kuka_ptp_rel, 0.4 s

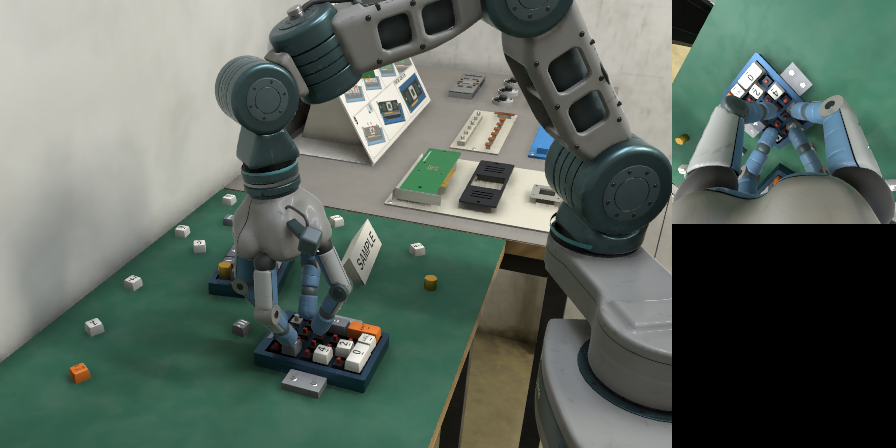R joints 80 -91 25 92 -15 70 45, 450 -50 53, -15 6 -99, 92 -35 -16, 30, tips 0 -26 157, 26 0 157, 0 23 155, -26 0 157. Torso joints 526. Base. Camera 405 638 530, 0 -89 -46, -100 -1 1

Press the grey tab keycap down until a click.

PTP_REL {A1 -0.22, A2 0.34, A3 0.59, A4 -0.11, A5 0.35, A6 -0.45, A7 -0.48}
GRIP(38.0)
SET_middle({middle_x 0.0, middle_y 3.5, middle_z 1.6})
